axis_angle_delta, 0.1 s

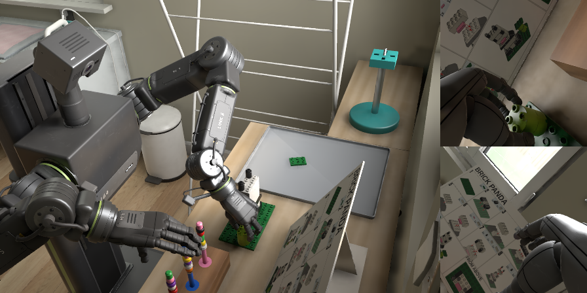R 471 -281 286, 31 14 -94, 85 40 34, 81, tips 13 -10 103, 18 89 104, 3 90 105, -11 90 102, -24 88 86. L 488 -12 43, 4 16 -99, -94 33 1, 31, tips 13 -16 104, 20 -61 105, -2 -57 105, -8 -36 48, -18 -34 43. Base. Camera 771 -652 854, -36 70 -61, 91 40 -8

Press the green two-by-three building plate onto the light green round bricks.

right position: 0.0 0.0 0.0
left position: 0.0 0.0 2.0; gripper: 4.5; thumb: -0.1 0.5 0.0; index: 0.0 -0.6 0.0; middle: 0.5 -1.0 0.0; ring: 0.0 0.2 0.6; little: 0.0 0.1 0.4
base: 0.0 0.0 0.0
